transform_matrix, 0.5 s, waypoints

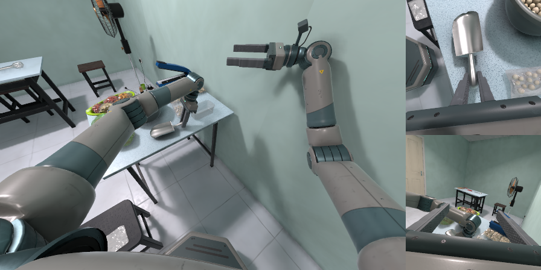R 722 -3 417, 14 99 -7, 99 -14 2, 128. L 718 233 31, -19 28 -94, 83 56 1, 22. Camera 135 13 603, 66 11 -74, 17 -99 0
right matrix: -0.005 0.990 0.144 0.722 0.072 -0.144 0.987 -0.003 0.997 0.015 -0.071 0.417; gripper: 0.128
left matrix: -0.530 0.828 -0.186 0.718 0.777 0.561 0.285 0.233 0.340 0.007 -0.940 0.031; gripper: 0.022

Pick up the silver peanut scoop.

right matrix: -0.006 0.989 0.145 0.722 0.072 -0.144 0.987 -0.003 0.997 0.016 -0.071 0.417
left matrix: -0.025 1.000 -0.007 0.658 0.938 0.025 0.345 0.221 0.345 0.002 -0.939 0.039; gripper: 0.000
